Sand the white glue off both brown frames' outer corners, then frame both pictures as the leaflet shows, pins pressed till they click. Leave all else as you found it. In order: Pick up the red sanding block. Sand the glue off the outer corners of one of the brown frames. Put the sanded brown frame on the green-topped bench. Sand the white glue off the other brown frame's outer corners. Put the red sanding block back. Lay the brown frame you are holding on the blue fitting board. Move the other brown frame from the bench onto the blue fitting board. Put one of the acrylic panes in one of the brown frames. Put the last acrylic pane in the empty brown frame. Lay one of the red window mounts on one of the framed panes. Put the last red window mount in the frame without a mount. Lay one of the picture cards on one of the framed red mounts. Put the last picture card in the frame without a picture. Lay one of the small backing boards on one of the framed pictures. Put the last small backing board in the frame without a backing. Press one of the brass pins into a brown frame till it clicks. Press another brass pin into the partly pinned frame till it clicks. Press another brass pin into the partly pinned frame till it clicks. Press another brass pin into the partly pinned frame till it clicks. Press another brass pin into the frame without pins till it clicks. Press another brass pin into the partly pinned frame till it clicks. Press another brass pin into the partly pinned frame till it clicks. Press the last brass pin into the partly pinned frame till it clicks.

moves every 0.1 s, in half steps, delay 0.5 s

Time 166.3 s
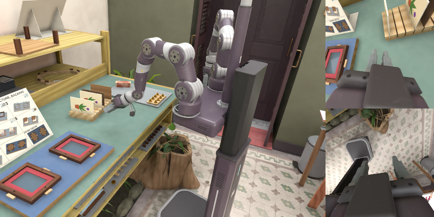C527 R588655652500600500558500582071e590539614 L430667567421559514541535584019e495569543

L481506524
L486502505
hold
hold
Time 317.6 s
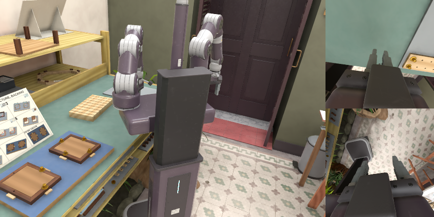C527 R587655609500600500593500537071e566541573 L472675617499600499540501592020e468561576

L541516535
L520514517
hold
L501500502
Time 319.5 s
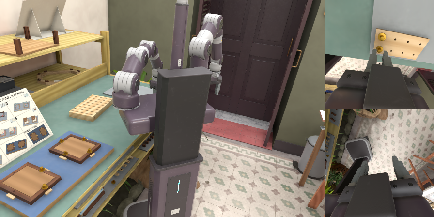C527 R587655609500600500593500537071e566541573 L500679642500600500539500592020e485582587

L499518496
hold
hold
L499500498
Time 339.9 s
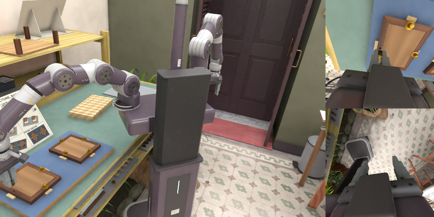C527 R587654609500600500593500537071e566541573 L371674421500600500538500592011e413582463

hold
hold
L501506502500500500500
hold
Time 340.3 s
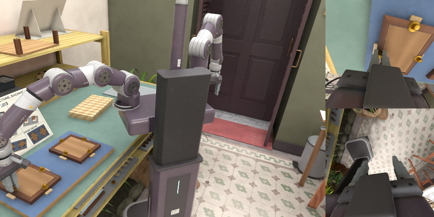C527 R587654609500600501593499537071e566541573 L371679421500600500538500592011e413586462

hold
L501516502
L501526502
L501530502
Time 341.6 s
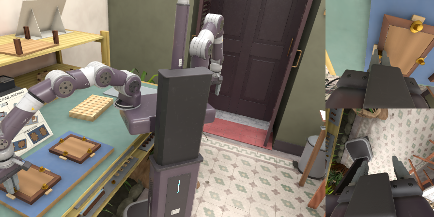C527 R588655609500600500593500537071e566541574 L371682421499600499538501592011e412588462

L500494500
L501470502
L501444502500500500504
L504444505
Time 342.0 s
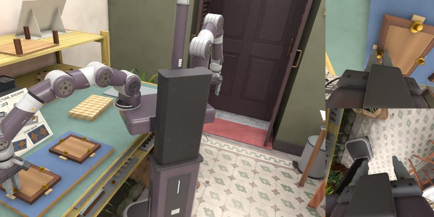C527 R587655609500600500593500537071e566541573 L372682421500600500538500592021e412588462

L507454510500500500513
L520450520
L535442534500500500513
L551438552
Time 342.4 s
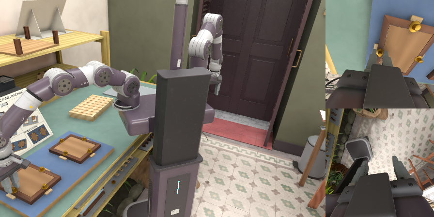C527 R587654609500600501593499537071e566541573 L371678421500600500538500592022e413585462

L563442565500500500506
L566448566
L562454561
L547464547
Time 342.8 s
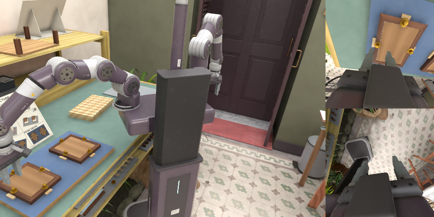C527 R587654609500600501593499537071e566541573 L374667424500600500538500592050e415576465

L531476532
L516490518
hold
L501500502
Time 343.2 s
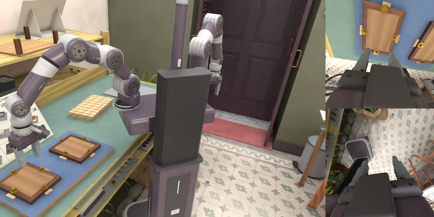C527 R587654609500600501593499537071e566541573 L387655437499600499538501592056e424557474

hold
hold
hold
hold
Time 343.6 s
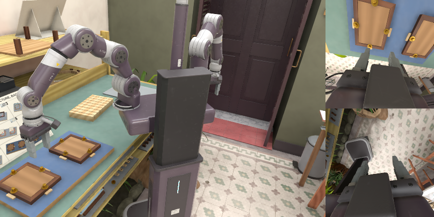C527 R587654609500600500593500537071e566541573 L393651442499600499538501592056e430549480

hold
hold
hold
hold
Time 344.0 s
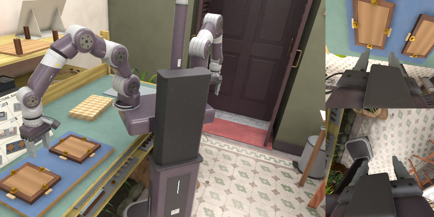C527 R587654609500600500593500537071e566541573 L393651442500600500538500592056e430549479

hold
hold
hold
hold
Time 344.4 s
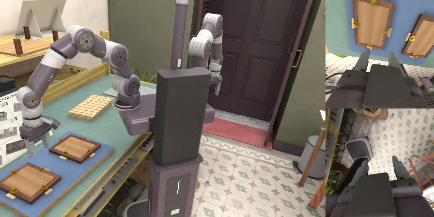C527 R587654609500600500593500537071e566541573 L393651442500600500538500592056e430549479

done
